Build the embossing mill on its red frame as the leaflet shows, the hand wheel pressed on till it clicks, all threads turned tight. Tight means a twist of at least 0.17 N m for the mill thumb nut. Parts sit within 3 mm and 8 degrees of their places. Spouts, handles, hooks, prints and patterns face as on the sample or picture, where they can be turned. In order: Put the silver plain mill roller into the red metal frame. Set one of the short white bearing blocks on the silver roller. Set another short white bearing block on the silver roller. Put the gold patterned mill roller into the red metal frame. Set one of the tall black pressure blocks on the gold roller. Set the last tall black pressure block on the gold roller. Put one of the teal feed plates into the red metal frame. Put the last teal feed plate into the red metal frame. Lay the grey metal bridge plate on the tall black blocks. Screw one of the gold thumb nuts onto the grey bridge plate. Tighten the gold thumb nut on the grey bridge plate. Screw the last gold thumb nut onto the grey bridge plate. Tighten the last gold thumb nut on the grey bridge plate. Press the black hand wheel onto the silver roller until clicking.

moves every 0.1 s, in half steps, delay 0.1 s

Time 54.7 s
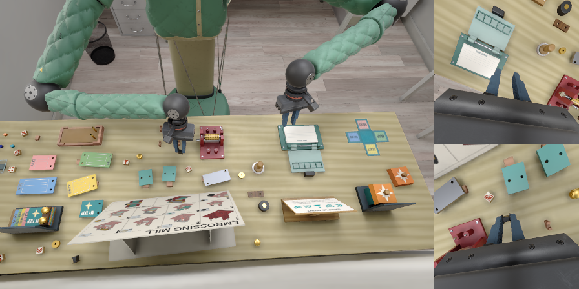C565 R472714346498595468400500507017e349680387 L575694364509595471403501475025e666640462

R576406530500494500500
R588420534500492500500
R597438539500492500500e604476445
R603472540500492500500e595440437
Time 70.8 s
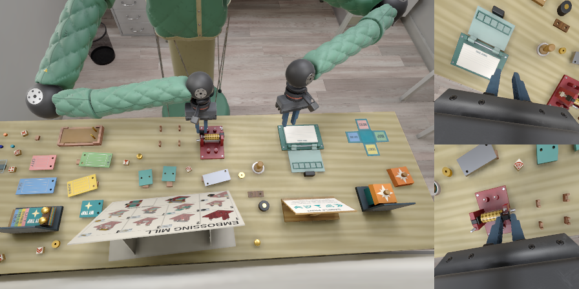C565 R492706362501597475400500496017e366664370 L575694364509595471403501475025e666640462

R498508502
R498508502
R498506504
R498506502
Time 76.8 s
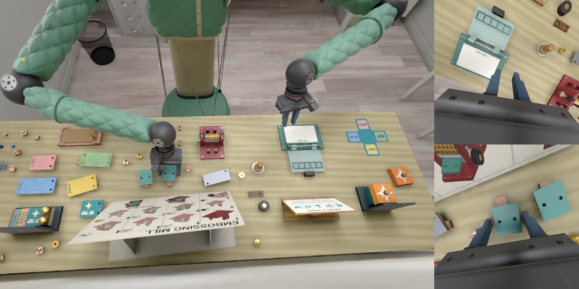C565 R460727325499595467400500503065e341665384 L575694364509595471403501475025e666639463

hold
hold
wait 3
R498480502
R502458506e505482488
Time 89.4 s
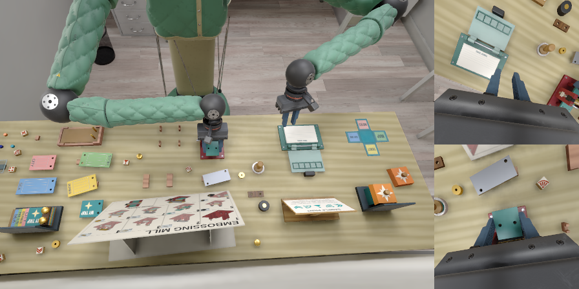C565 R503718346501595468400500496051e376666367 L575694364509595471403501475025e666639462

R498508502
R498508502
R498508502
R498508502498500500500
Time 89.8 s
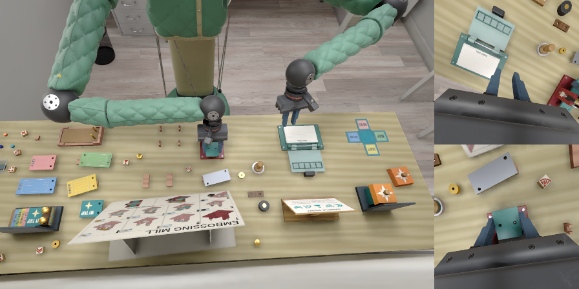C565 R502720346501595468400500496051e376667368 L575694364509595471403501475025e666639462

hold
hold
R498498502
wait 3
R498498502500500500510
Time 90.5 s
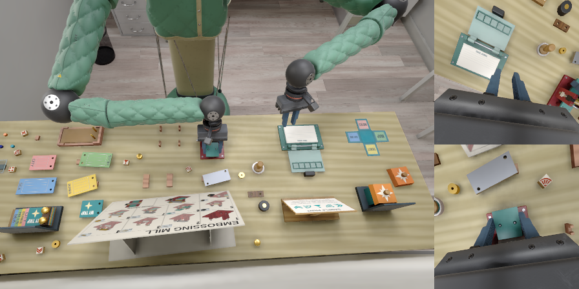C565 R502721346501594467400500496051e376668368 L575694364509595471403501475025e666640462

R498498502500500500508
hold
hold
hold
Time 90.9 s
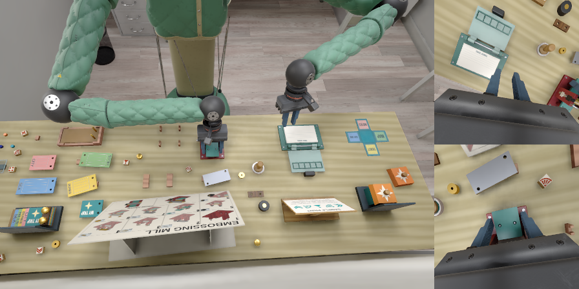C565 R502721346501594467400500496059e376668368 L575694364509595471403501475025e666639462

hold
R498478502 L482496493502512498535
R490458503 L461498479504524498500
R454454503 L438500463508538499500
R418456502500502500500 L419504452510552499500
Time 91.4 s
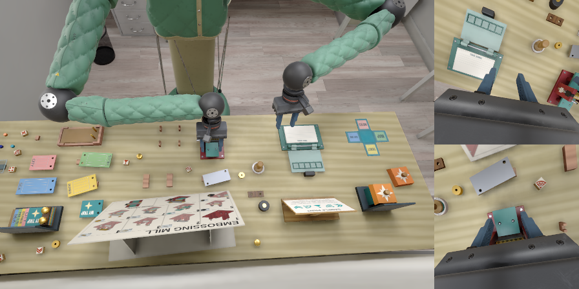C565 R500715347501594467400500496059e375666368 L570695361506596472401502488055e664642458

R394462502502504500500 L406508445508560501500
R379466505502506500500e395472539 L400514441506566502500
R379470505e395468545 L404520443504564502500
R379470505500504502500e396466551 L404526443502564502500
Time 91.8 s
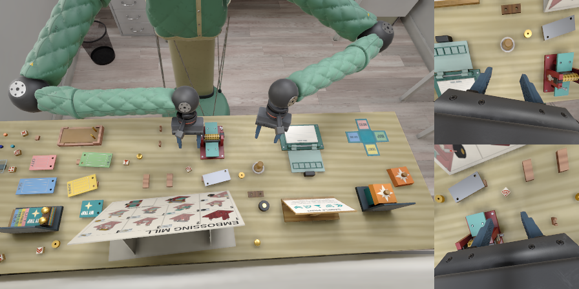C565 R477708347500595468400500499059e354660374 L550698348494598479406501533060e655653438

R379472505502506502500e398468557 L404528441502566504500
R377470505e399466565 L404530441500568506500
R377472503500504500500e398466573 L402528441495566508500
R377470503500506500500e404462577 L402528441493564508500
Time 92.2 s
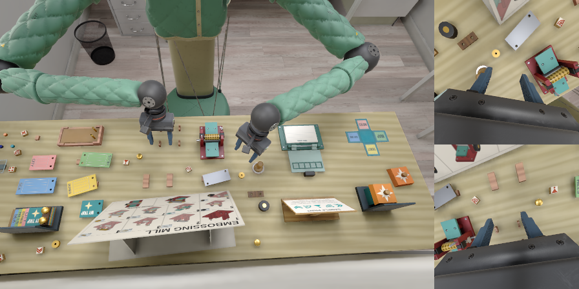C565 R451702348499595468400499502059e331652387 L529705335481597486433498575060e642661420

R379472505e410462582 L406528443493562508500
R379474507502504500500e415464588 L417528450491556509500
R377476509502506500500e419464594 L444534468493536508500
R379476511500506502500e425462597 L473536486496516504500
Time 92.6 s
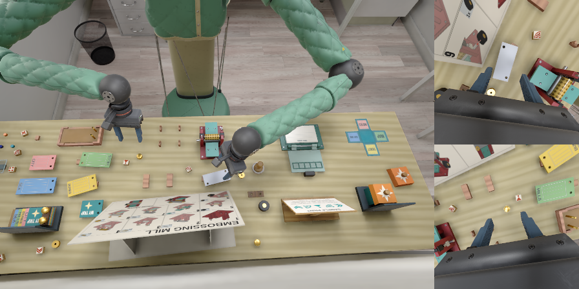C565 R427697348498595469400499505059e309643406 L511711324472595492468499595060e627667406

R389482514500506502500e437466592 L492522499
R397488516 L502506502
R419494514502504500500
R445496510
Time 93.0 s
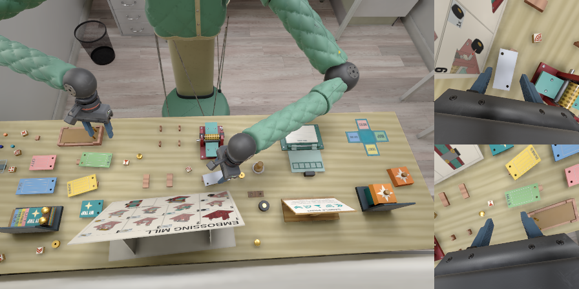C565 R402694351496595469400499509059e294635429 L507716322469595492475500597060e624670404

R474496504500502502500
R494496502
hold
hold
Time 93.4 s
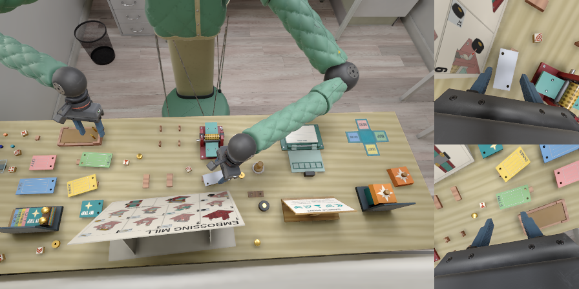C565 R394694352495595469401499511059e290633436 L507716322469595492475500597060e624670404

hold
hold
R504498502 L504496502
R506498502 L506496502
hold
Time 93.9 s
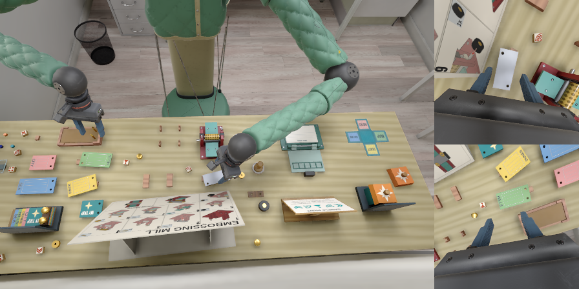C565 R394694352495595469401498511059e290633436 L507716322469595492475500597060e624670404

hold
hold
L500504502
L500512500
L498522500
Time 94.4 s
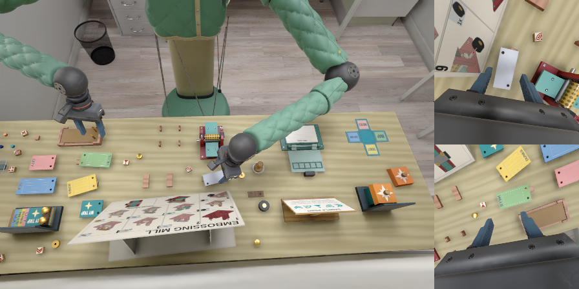C565 R394694352495595469401498511059e290633436 L508716322469595492475500597060e624670405

R502496502 L496530498
L496532498
L496530500
L496522502
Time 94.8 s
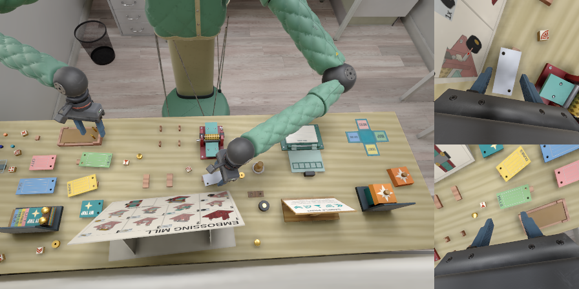C565 R394694352495595469401498511059e290633436 L507723321469595492475500597060e623673405

L498516502
hold
hold
hold
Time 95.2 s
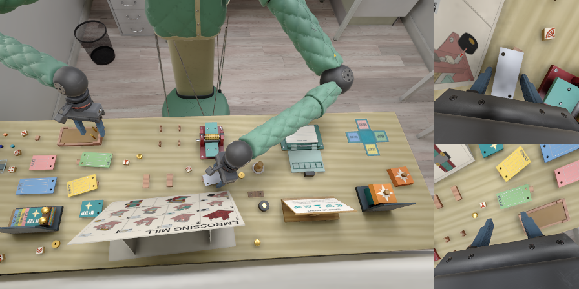C565 R394694352495595469401498511059e290633436 L506727321469595492475500597060e622674405

L502498502500500502474
hold
hold
hold
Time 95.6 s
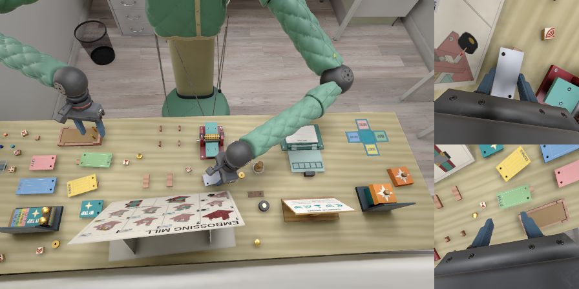C565 R394694352495595469401498511059e290633436 L506727321469595492475500597046e622675405

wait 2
L502480502
L502460506
L502438524
L504426548500502500500
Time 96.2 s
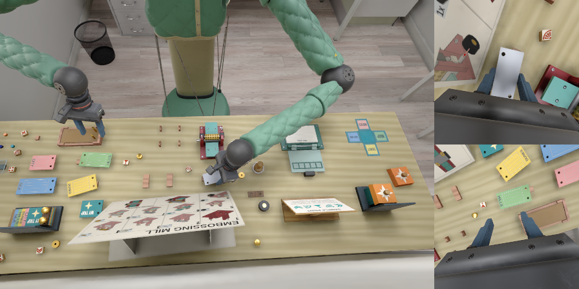C565 R394694352495595469401498511059e290633436 L506724321469595492475500597045e622673405

L507420569500506500500
L506424583500508500500
L501430592500508500500e529470514
L495438594502512500500
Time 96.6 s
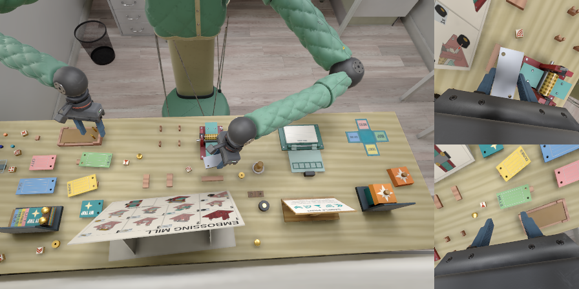C565 R394694352495595469401498511059e290633436 L507708335469595492478501598045e629667409

L488454589502516500500
L480476579500518500500
L481492563500516500500
L484500549502514500500
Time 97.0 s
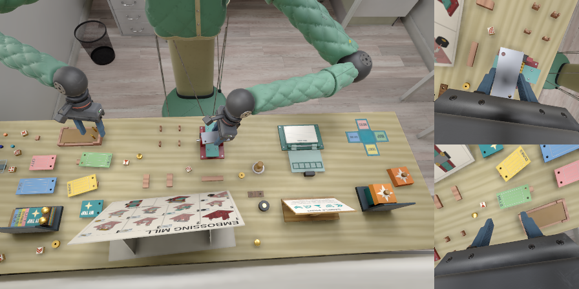C565 R394694352495595469401498511059e290633436 L505698352468595495487501599045e634663411

L490512531502510500500
L495522516
L499516508500502500500
hold
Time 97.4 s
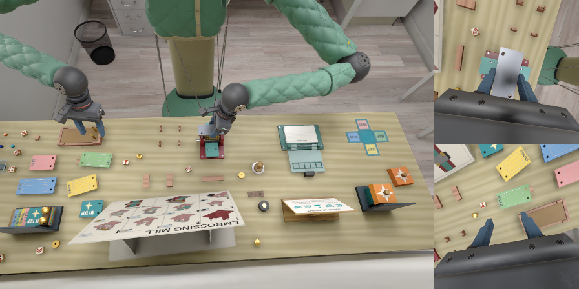C565 R394694352495595469401498511059e290633436 L502700360468595498496500600045e633665412

hold
L502498502
L502502504
L502506504500500502500
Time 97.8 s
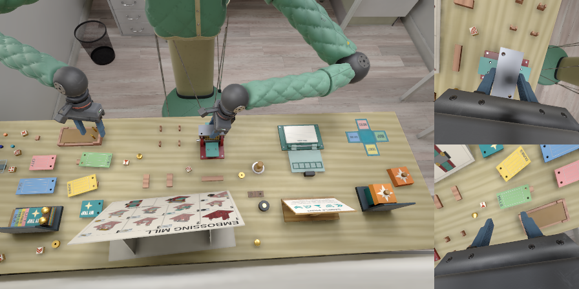C565 R394694352495595469401498511059e290633436 L501702361468595499496500600045e633665412

L502508504
L504508502
L502508502
L502508502
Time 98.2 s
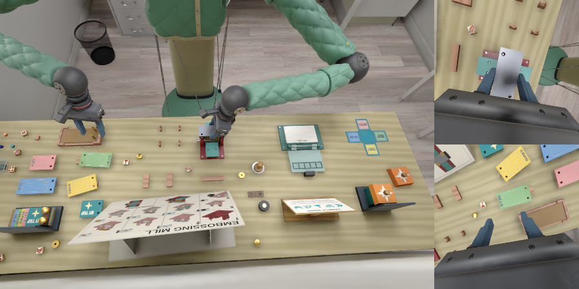C565 R394694352495595469401498511059e290633436 L502704361468595499496500600045e634667413

L502508502
L502506502
L502508502
L502508502
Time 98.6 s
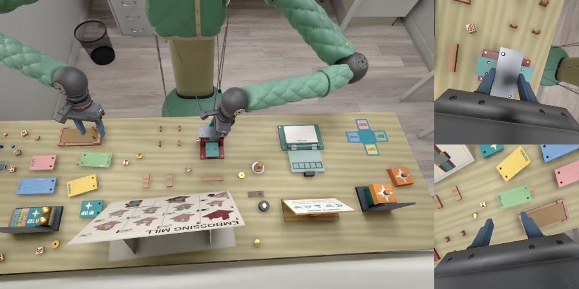C565 R394694352495595469401498511059e290633436 L501707361468595499496500600045e634667414

L502508502
L502508502
L502508502
L502508502
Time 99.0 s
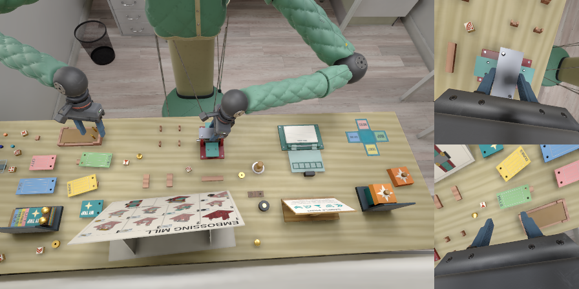C565 R394694352495595469401498511059e290633436 L501709361468595499496500600045e634669414

hold
L502502502
hold
hold
L502498502
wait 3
L502496502
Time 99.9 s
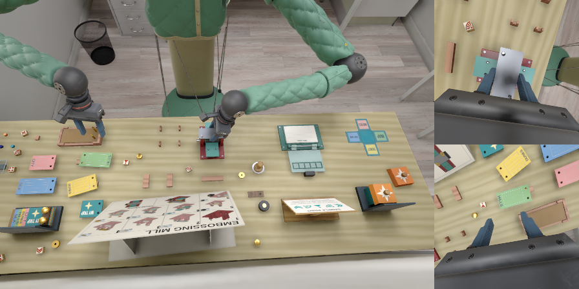C565 R394694352495595469401498511059e290633436 L502710361468595499496500600045e634669414

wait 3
L502498502500500500510
L502498502500500500508
hold
hold
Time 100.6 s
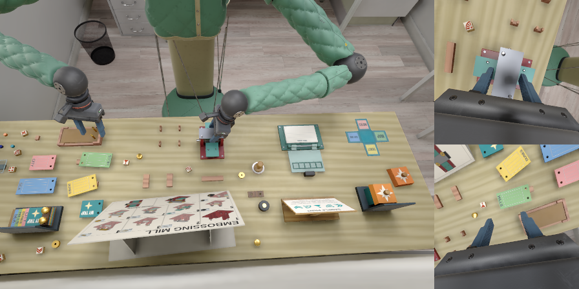C565 R394694352495595469401498511059e290633436 L502710361468595499496500600055e633669414

hold
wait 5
L502482500
L504464494500500498500
L519458465501496490500
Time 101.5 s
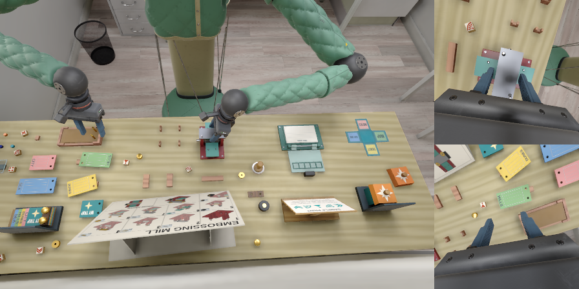C565 R394694352495595469401498511059e290633436 L502707361468595499496500600053e633668414

L537466433501492482500
L551482407504488476500
L562498396504486474500
L571514403502488474500
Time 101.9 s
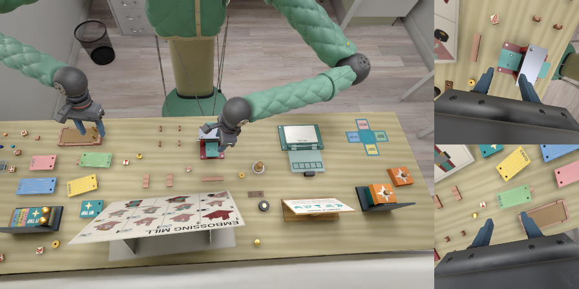C565 R394694352495595469401498511059e290633436 L508702348480598499491499600053e631662407

L580528414502490476500
L581540430501490482500
L578550446499492486500
L552552470
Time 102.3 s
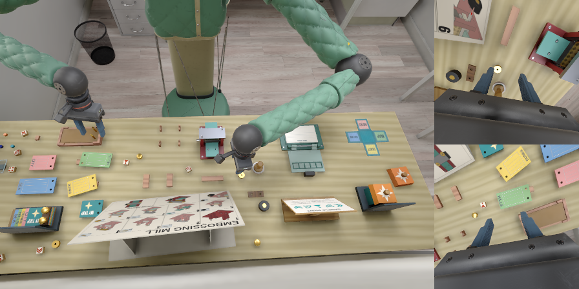C565 R394694352495595469401498510059e290633436 L527710327498600501481499598053e629659403

L523544490
L508524499498500498500
hold
L500498502
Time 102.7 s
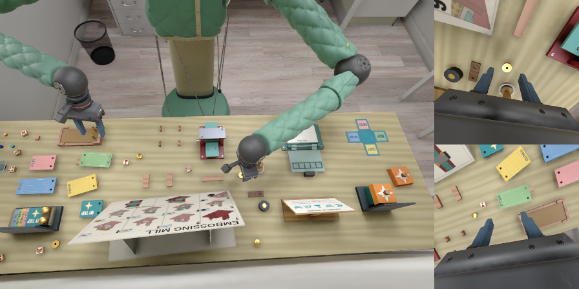C565 R394694352495595469401498511059e290633436 L532717324500600500481500598053e629661405

hold
L502500502500500500484
L502504502
L502510502
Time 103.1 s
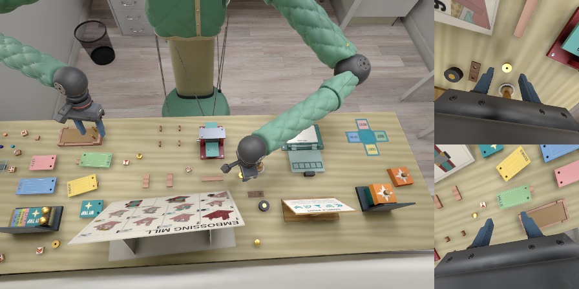C565 R394694352495595469401498511059e290633436 L532718324500600500481500598047e629661405

L502520504
L502530504502500502500
L502532502
L502530502500500500500
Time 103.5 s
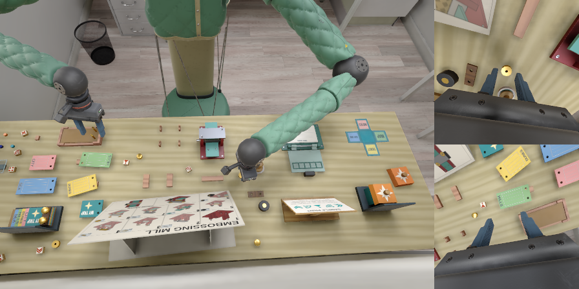C565 R394694352495595469401498511059e290633436 L532723324500600501480499598037e629663405

L500524502
L500516502
hold
hold
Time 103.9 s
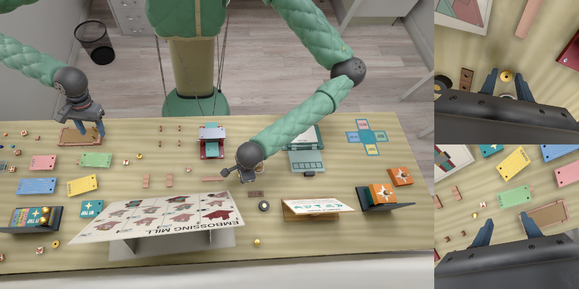C565 R394694352495595469401498511059e290633436 L532728324500600501480499598037e628665406

hold
L502498502500500500475
hold
hold
hold
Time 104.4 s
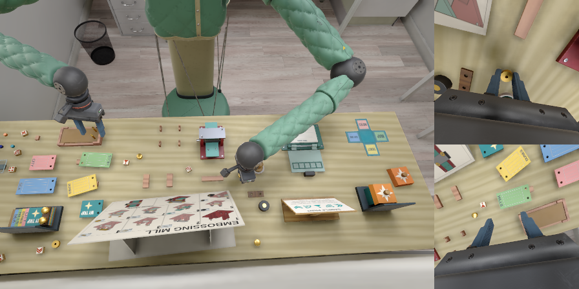C565 R394694352495595469401498511059e290633436 L532729324500600501480499598024e628665406

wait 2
L502478502
L500458504500494500500
L495450516500476500500
L490452527500458500500
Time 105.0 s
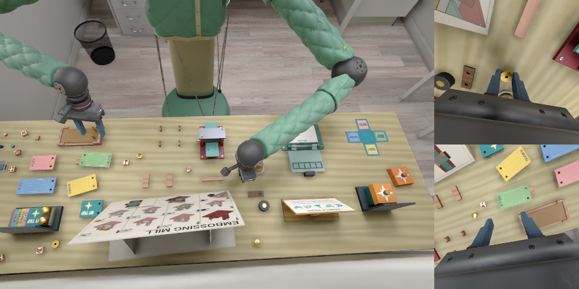C565 R394694352495595469401498511059e290633436 L532724324500600500479500598024e628664405

L485458535500444500500
L483464539500436500500e498504500
L483470541500434500500
L483468541500434500500
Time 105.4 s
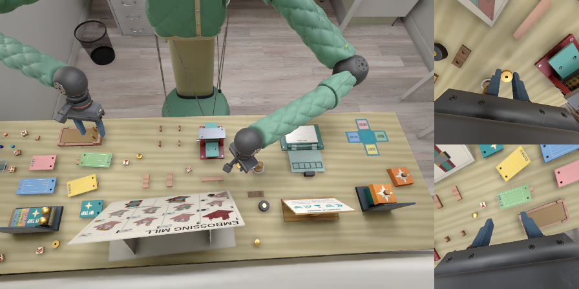C565 R394694352495595469401498511059e290633436 L529716330500600500448500585024e630664407

L483468541500434500500
L483468541500434500500
L483468541500434500500
L485470541500434500500
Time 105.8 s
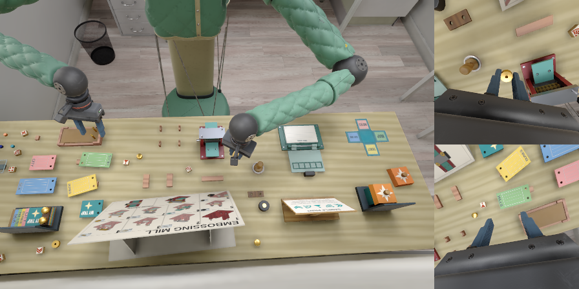C565 R394694352495595469401498511059e290633436 L524709340500600500410500544024e630666408

L483468539500434502500
L483468541500434500500
L483472541500434500500e490506493
L483474541500434500500e499482488
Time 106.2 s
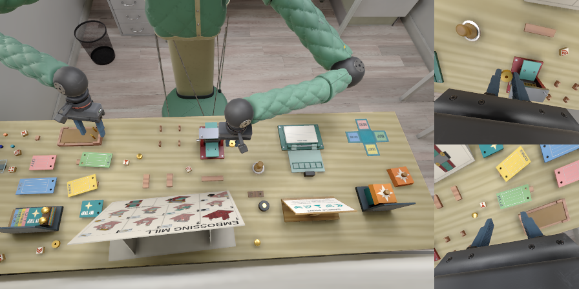C565 R394694352495595469401498511059e290633436 L520702348500600499400500495024e629668409

L483476539502434502500e499482488
L483480539502434502500e497482488
L483486541500432500500e499480488
L485492541500434500500e494496494
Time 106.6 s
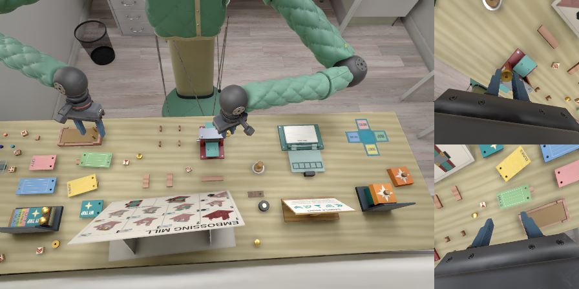C565 R394694352495595469401498511059e290633436 L516698356500600500415500447024e630665407

L485496537500438500500e490514497
L488500531500450500500
L492512522500466500500
L497524512502482502500
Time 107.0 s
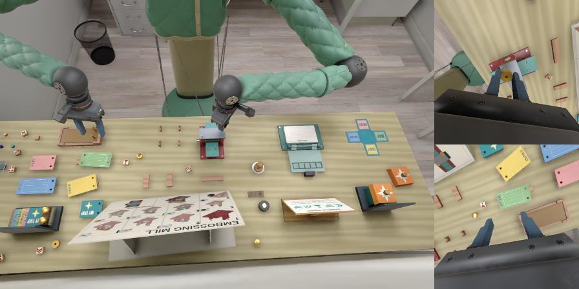C565 R394694352495595469401498511059e290633436 L513697364500600499447500415024e629665407

L500516504
hold
hold
L502498504498500500500
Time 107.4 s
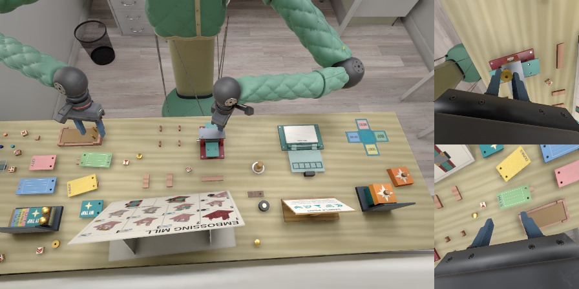C565 R394694352495595469401498511059e290633436 L512701365499600500454500411024e629668408

L502502504
L502506504500500498500
L502508502500500498500
L502508502
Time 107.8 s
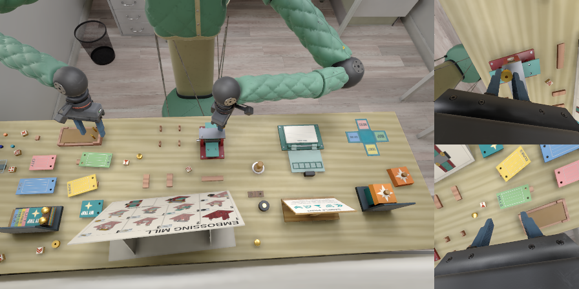C565 R394694352495595469401498511059e290633436 L512702366500600500454500411024e628668408

L502508502
L502506502
L502506502
L502506502
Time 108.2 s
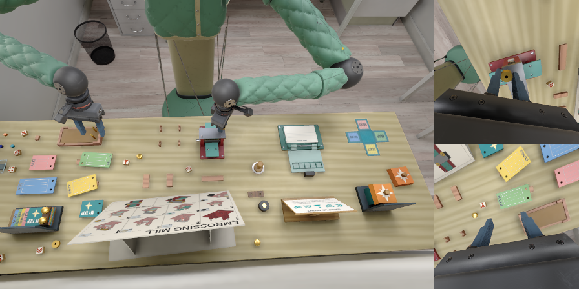C565 R394694352495595469401498511059e290633436 L512704366501600500454500411024e628669408

L502508502
L502508502
hold
hold
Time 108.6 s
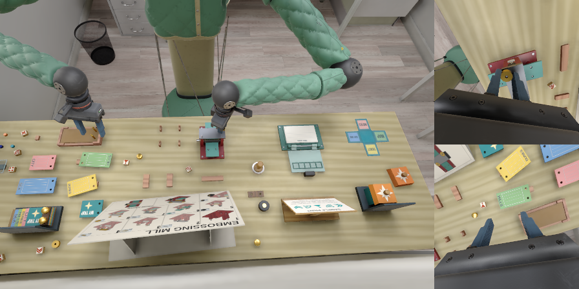C565 R394694352495595469401498511059e290633436 L512706365501600500454500411024e628670409

L502500502500544500500
L502500502500588500500
L502500502500602500500
L502500504500602500500e503470486
